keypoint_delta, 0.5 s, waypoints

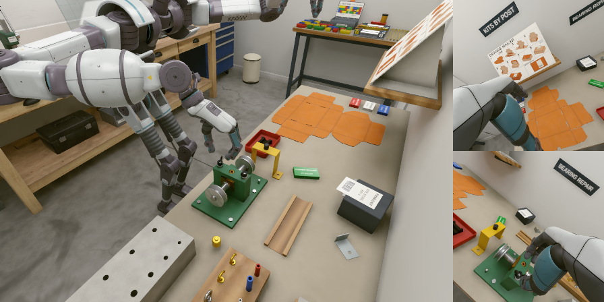R -16 481 604, 0 100 -1, 91 0 -41, 40, tips 21 28 153, 34 88 154, 9 88 154. L 293 194 1154, 0 100 -1, -91 0 42, 119, tips 22 14 152, 30 -130 154, 6 -130 154. Base. Camera 656, 0 63 78, 100 0 0

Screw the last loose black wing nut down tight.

R496501501503500497497500507t500500500i500500500m500500500 L500500500 B500500500
